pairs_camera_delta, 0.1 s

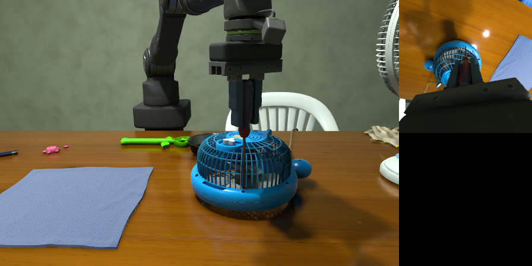R 76 -26 475, 3 96 27, -88 15 -44, 23. Camera 297, -2 -96 -27

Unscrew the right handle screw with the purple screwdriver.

position x=+0 y=+0 z=+0 grip=-10
